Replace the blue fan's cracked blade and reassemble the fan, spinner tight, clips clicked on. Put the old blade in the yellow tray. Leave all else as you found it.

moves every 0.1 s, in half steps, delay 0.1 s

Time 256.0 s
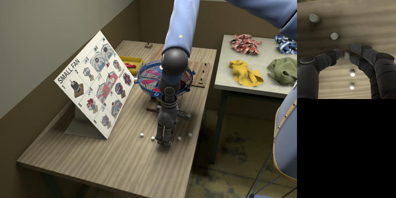C539 R514695426499600498452498412018t500479676i515520679m485520678e545554515

Rt500504501i500494500m500495500
hold
Rm500495500
Rt500502499i500498499m500499499
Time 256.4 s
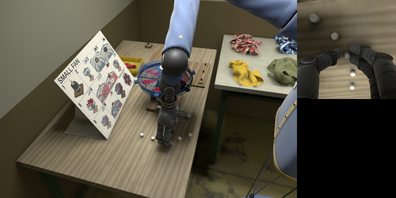C539 R514695426499600499452498412012t500481677i515515679m485516678e545554515

Rt500506498i500496498m500497499
Rt500509497i500494498m500495498
Rt500509497i500494498m500494498
hold
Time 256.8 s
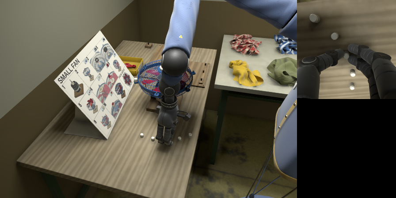C539 R513695426499600499452498412005t500484675i515510677m485514677e545554514

R501494497t500505498m500494498
R501476497t500504499
R502446499t500502499i500501500e522464508
R503412501500498500500t500500501i500502501m500496499e536440508
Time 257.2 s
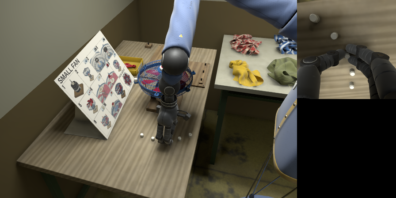C539 R513692426499600498452497412003t500486675i515508676m485514678e547550515

R506388501t500499501i500503501e546428513
R504376502500498500500t500501500e552426514
R507374515500492500500t500503499i500501500e562426522
R517378534501484497500i500499500e575430535
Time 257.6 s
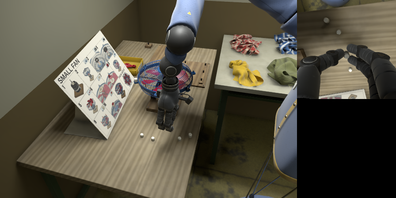C539 R514668427498600498454497411006t500484676i515510677m485514678e559533519

R530394557501474497500t500504498m500495498e587440554
R538410578501464497500t500505498i500498499e594450568
R545426592499458498500t500505498i500498499m500494497e601460575
R550438601498454497500e607470578
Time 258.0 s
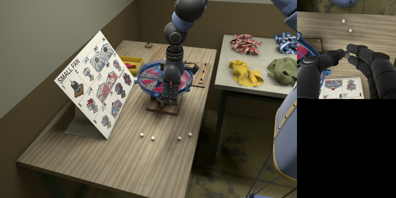C539 R521647441499600497474497404004t500485676i515509676m485514678e579522532

R554452606499450498500i500498500m500493498
R556468609501450497500m500493498
R558480612501448497500e604504576
R557492615499448498500e606510572
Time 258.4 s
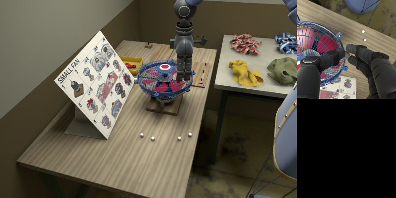C539 R533639464501600495509495401002t500485675i515507676m485514678e603520550

R557508611499448498500e598520570
R553528604499452498500e580534565
R542542584502462499500e556538554
R528544555502474499500e531534537
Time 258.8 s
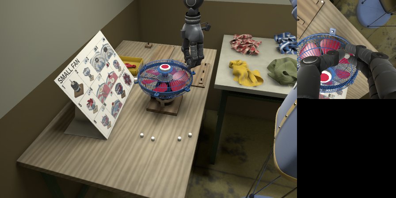C539 R544642486503600493544493410002t500485675i515507676m485514678e621526563

R516532528502484499500
R508514509
Rt500502500i500502501m500494498
Rt500500501i500503501m500496498
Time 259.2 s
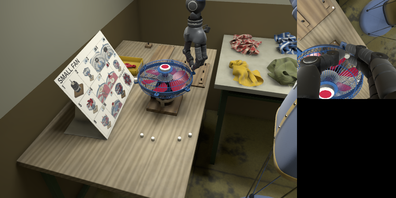C539 R547648492503600494552493415002t500485675i515507676m485514678e622529566

hold
R503502505496500500500m500497499
R507506515487500501500t500502499
R509510518482500502500
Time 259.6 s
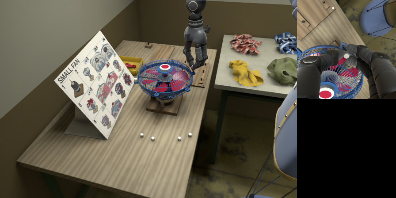C539 R547648493503600492552491415005t500483677i515509677m485513677e626532569

R507512515484500501500t500503499
R504512507491500501500
R502508499
R500506496
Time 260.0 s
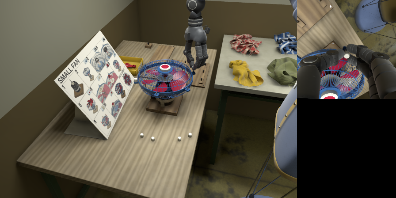C539 R548651496502598482553483417005t500484677i515509677m485514678e631538574

R500506496
R502508499t500502499
R502510499t500501499
R501506497i500501501
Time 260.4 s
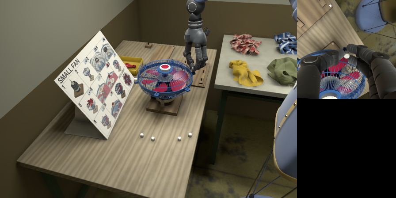C539 R548653496502598482552483416005t500484677i515509677m485514678e630540575

hold
R502498496t500503499m500496499
Ri500499500
Ri500499499
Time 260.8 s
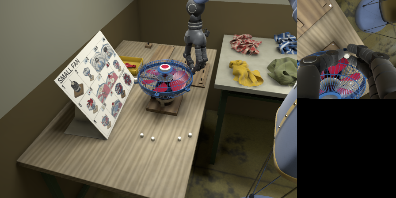C539 R548654496502598482553484416006t500484676i515511678m485514678e630540575

Rt500501500m500498500
Rt500499500i500501500m500500499
Rt500498500i500503501m500501500
Rt500497500i500504501m500503500
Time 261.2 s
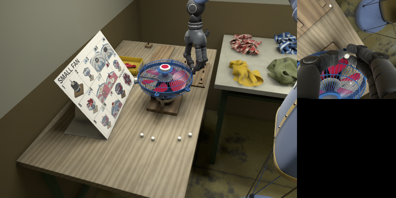C539 R548654496502598482553484416006t500483677i515510677m485514678e630540575

Rt500496500i500505501m500504500
Rt500496500i500504500m500504500
Rt500499500i500506500
Ri500505500
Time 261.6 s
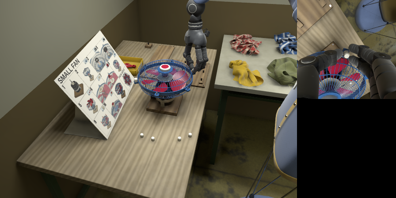C539 R548654496502598482553484417015t500479677i515515678m485518678e630540575

R501488494m500501500e506496498
R503474493t500499500e511488495
R505468482508500502500t500499500e498470482
R510474467524500504500
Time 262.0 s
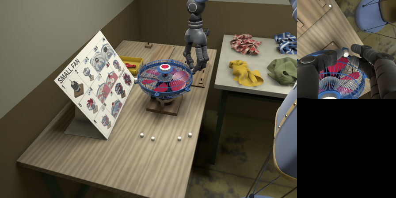C539 R548651496502598483552484416017t500479677i515519678m485519678e630536573

R511488465528500503500
R507500474523500502500
R504510488513500501500
R504518495
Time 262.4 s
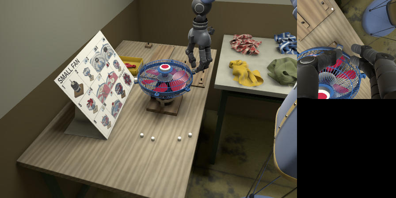C539 R550650490500600500553500415018t500479677i515519678m485519678e621527564

R503520498
R503522498
R502524496
Rt500498502
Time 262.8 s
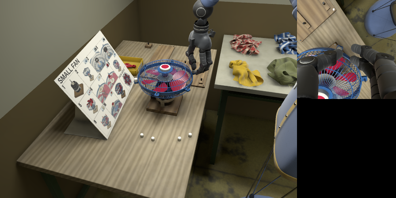C539 R550652491498600502553502415016t500481675i515519678m485519678e619527564

Rt500498503
hold
Rt500497504
R504510495t500496504
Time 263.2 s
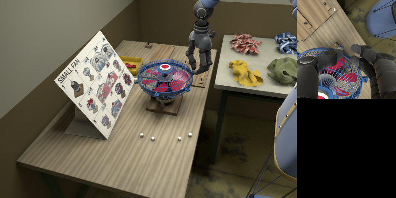C539 R550652491498600503552503415015t500481675i515519678m485519678e619527563

R504492495t500495505e515504509
R495466484495494496500e515488497
R479436468496486498500e506470480
R459430443499472498500t500501499e473460458
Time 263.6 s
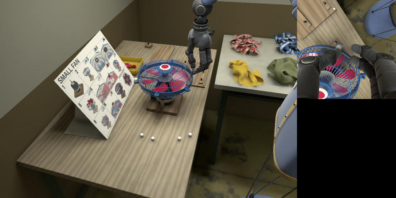C539 R548645488500600501557501418020t500476679i515519678m485519678e620523560

R437452417499456498500t500502498e431462437
R421480399499446498500t500502498e402470425
R415494393499444498500t500501498e393480419
R417504397499444498500e397490417
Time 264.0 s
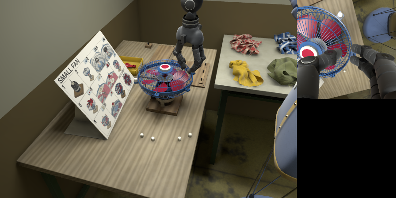C539 R532639469501600501582500443018t500479677i515519678m485519678e601515544

R420512397497444499500e401498416
R422524398498444501500e401506416
R423536399498446501500e400516415
R429560408498452501500e401530423
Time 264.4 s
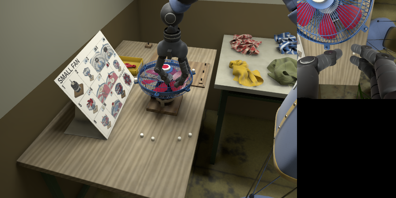C539 R515644448503600501598497480018t500479676i515519678m485519678e579515523

R441584426498460501500e408544438
R453604442498468501500e411558450
R465614453498474504500e419570462
R470620460498478504500e423574466
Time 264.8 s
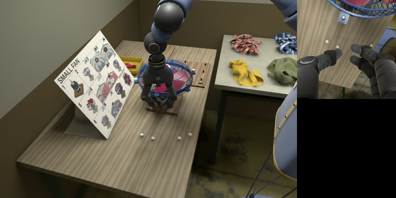C539 R504664435503600501600497506018t500479676i515519678m485519678e560526510

R472620461499480503500e427578464
R474604467499482503500e438570466
R481578474499486503500e454554477
R490546485499492503500e474534488
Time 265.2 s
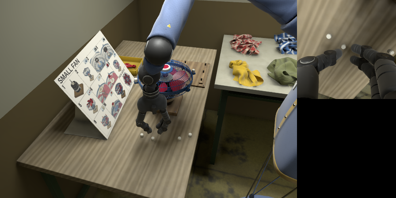C539 R498686428503600501598497519018t500479676i515519678m485519678e547539502

hold
hold
R500496500
hold
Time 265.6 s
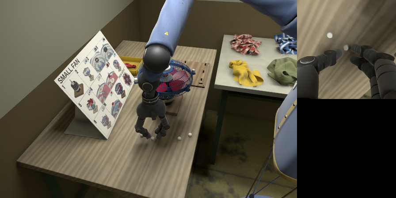C539 R498689427502600501598498520018t500479676i515519678m485519678e546541501

hold
hold
R501500497
hold
hold
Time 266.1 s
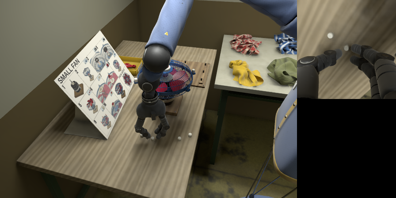C539 R498689427502600501598498520018t500479676i515519678m485519678e545541501

hold
R502514496
R501528494
R500530496
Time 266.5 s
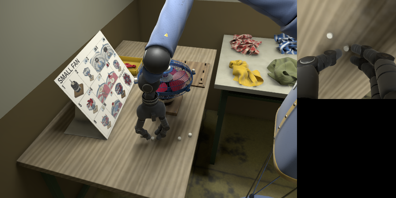C539 R498692427502600501598497520018t500479676i515519678m485519678e544543501

R501524497
R502512499500500500500
R503504498
Rt500500501
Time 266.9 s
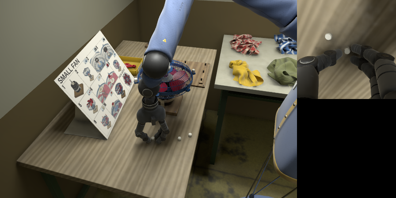C539 R498695427502600501598498520018t500479676i515519678m485519678e543545501

hold
Rt500502501i500495500m500496500
Rt500504501m500495500
Ri500495500m500495500
Rt500502500i500499500m500499500
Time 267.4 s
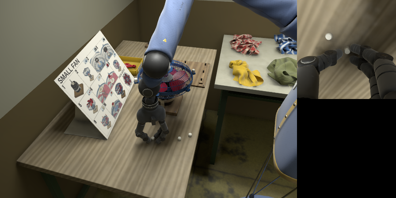C539 R497695427502600501598498520013t500481677i515515678m485516678e543545501

Rt500504498i500497499m500497499
Rt500507497i500495498m500495498
Rt500509497i500493498m500494498
hold
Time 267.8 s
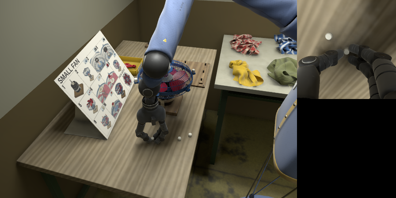C539 R498695426502600501598498520006t500484675i515514678m485512677e543545501

R502500499i500494498
R503486501t500505499
R502464503499504498500i500493498m500499500
R502430511499512498500t500504499i500493498e529462519
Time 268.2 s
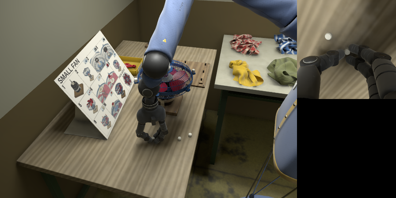C539 R498693427502600501598497520004t500485676i515514678m485509676e544544502

R506406520499524498500t500501500i500495499m500502501e542448528
R508388531499534498500i500495498e552446540
R507382541501542497500i500496498e559448550
R507382543501546497500t500501499e561452546
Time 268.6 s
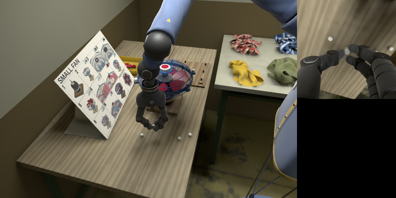C539 R499673432503600499600497500005t500484676i515514678m485510677e556531511

R506384546500550496500i500497499m500501500e562456545
R507402552500558496500t500502499i500496499e557470551
R509426558501564494500t500505498i500494498m500499499e547486555
R509460554500558493500t500506498i500493498m500497499e531504549
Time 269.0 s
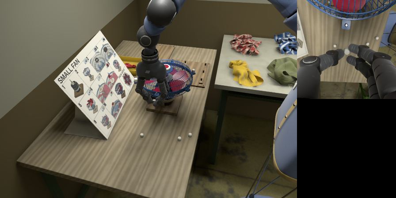C539 R501651443504600497592496461006t500484676i515514678m485511677e569524522

R505488542501544494500i500493497e517512537
R503500519501524497500t500506498e505512518
R502500503t500504498
Rt500502500i500495498m500502501
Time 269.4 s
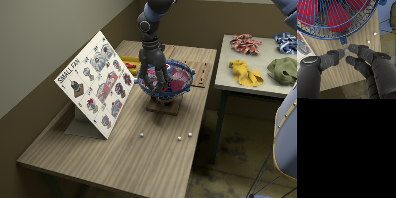C539 R502648451505600495578493438003t500485676i515513678m485508676e572526528

R501498497502500499500t500501500
hold
R500500500i500496499m500502501
R504502509501500497500
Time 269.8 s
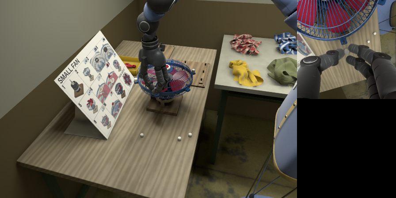C539 R502648451506600496578493438005t500484677i515513678m485510677e571525527

R504506517501500494500
R504510517501500494500
R504512509501500494500
R502510503
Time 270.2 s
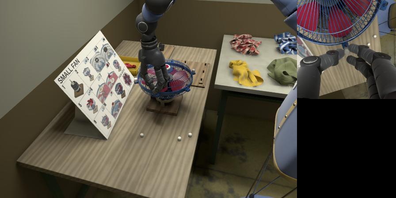C539 R502650455509599496578490438006t500484677i515514678m485511678e571527528

R502506499t500501500i500497499
R501506497m500501500
R501508497
R501510497t500501499
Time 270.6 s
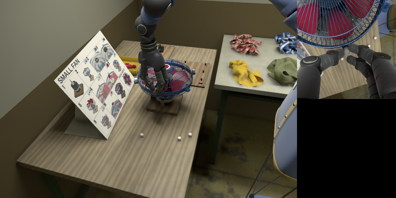C539 R502652455510599496578490438006t500483677i515514678m485511678e570528528

R501508497
R502504496i500498499
Rt500503499i500496499m500499500
hold
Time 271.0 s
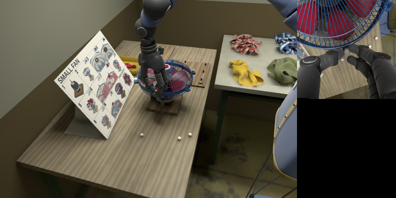C539 R502654455510599496578490438007t500483676i515513678m485512678e569529528

hold
Rt500501500i500498500
Rt500499500i500500499m500501500
Rt500498500i500502500m500502500
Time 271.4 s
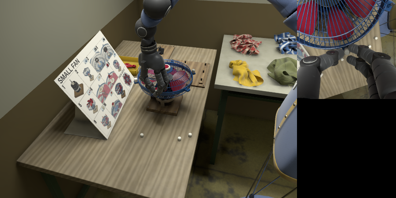C539 R502654455510599496578490438006t500483677i515513678m485511678e569529528

Rt500497500i500503500m500504500
Rt500496500i500505500m500505500
hold
Rt500499500
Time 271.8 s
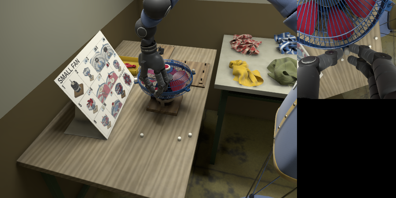C539 R502654455510599496578490438013t500480677i515516678m485515677e569529528

hold
R503488498
R508470495501500502500
R519466488503500508500i500501500m500502500
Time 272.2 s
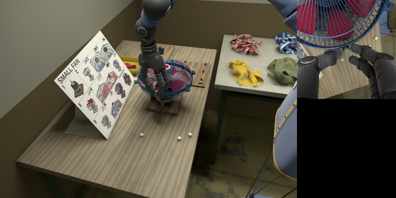C539 R503653455510599496578490438016t500479677i515518678m485517678e571527528

R531480482506500517500e526476507
R530498483506500517500m500502500
R517512489
R504522495501500502500
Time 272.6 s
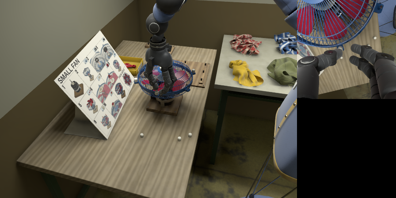C539 R508650452500600500578500438017t500479677i515519678m485518678e574524529

R499526498
R501526497t500498501m500501500
Rt500496502
R504524495t500495503
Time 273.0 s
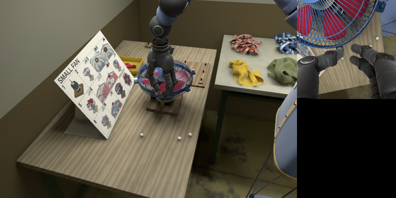C539 R507651453498600501578502438014t500483674i515519678m485519678e574525529

Rt500494504
hold
R504514495t500493505
R504496495t500492505
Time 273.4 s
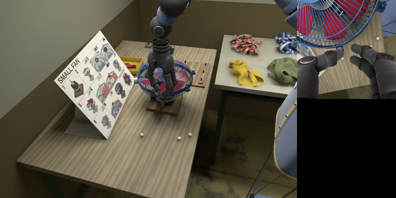C539 R507651453498600502578503438015t500482674i515519678m485519678e574524529

R492480488497488495500t500492505
R470466476498468497500e495480470
R454472461500448496500t500501500e477478446
R442496450501432497500t500504498e457490430
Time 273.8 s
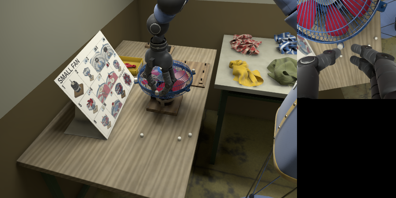C539 R503647450500600500587500451022t500474679i515519678m485520678e572521522

R439536449501430497500t500504497e442512432
R443572456499438498500e434534442
R455600467499448498500t500501499e431552456
R465610475498458501500e433562467
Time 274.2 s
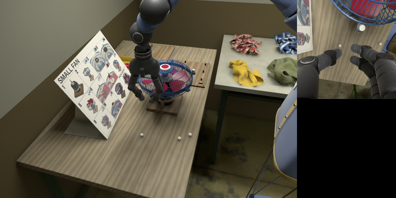C539 R491657440503600501600497496018t500479677i515519678m485520678e559526508

R474612478499470503500e440566477
R485612484499480503500e446568482
R492598488499486503500e457562489
R495572492499492503500
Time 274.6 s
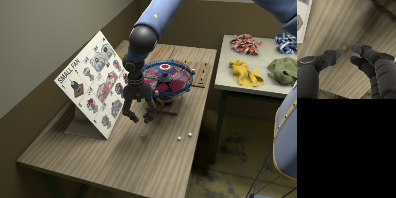C539 R486681437504600501598496517018t500479677i515519678m485520678e547539503

R498542494499496503500
R501516497
hold
hold
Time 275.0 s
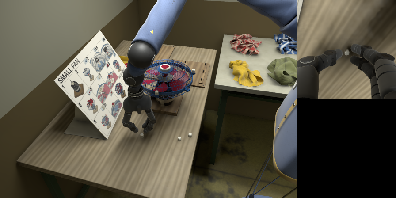C539 R485689436502600501598497521018t500479677i515519678m485520678e545543503

hold
R502514496
R504530495
R504532495
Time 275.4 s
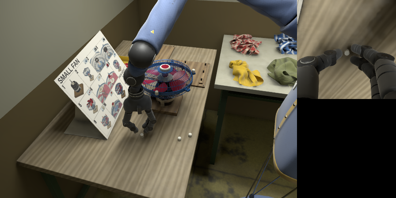C539 R485691436502600501598498520018t500479677i515519678m485520678e544545503

R503524498
R502512499500500500500
hold
hold
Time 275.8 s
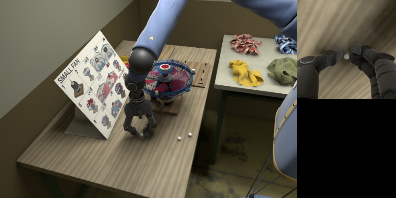C539 R485695436502600500598498520017t500479676i515519678m485520678e543547504

Rt500504501i500495500m500496501
hold
R503504498t500504500i500495500m500496500
Rt500502499i500498499
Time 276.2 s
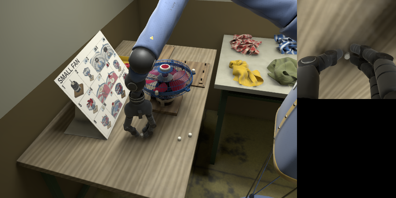C539 R485695436502600500598498520013t500481677i515515678m485517679e543547504

Rt500506498i500496499m500496499
Rt500508497i500495498m500494498
Rt500508497i500495498
Rt500506498m500495498
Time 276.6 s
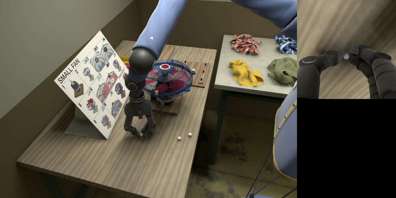C539 R485695436502600500598498520005t500485675i515511677m485514678e543547504

Rm500495498
hold
R503494498
R503478498
R502448499e515468497
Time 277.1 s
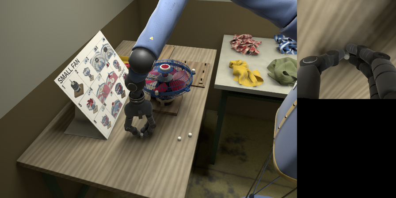C539 R485694436502600500598498520004t500486675i515509676m485515678e544546504

R503418501e528448499
R504394502e537438502
R503382505e544436505
R506376513501502497500e550432508
